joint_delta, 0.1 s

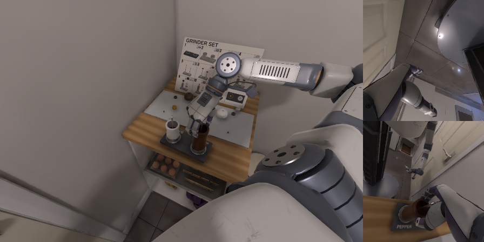R joints 31 92 -32 123 124 -71 -67, 345 -308 1005, 0 0 -100, -5 100 0, 45, tips 16 15 124, 24 76 125, 6 75 125, -10 43 56, -22 42 51. L joints 20 33 -83 80 58 -92 70, 118 216 583, -98 2 -21, -19 -46 87, 96, tips 15 12 123, 21 -106 124, 4 -106 125, -13 -107 122, -28 -104 102. Torso joints 702. Base. Head -37 47. Camera 114 -48 1413, 55 -41 -73, -60 -80 0

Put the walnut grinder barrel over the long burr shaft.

R498500498497501501496485t503530493i498484497m500486496r500500500l500500500 B500500500
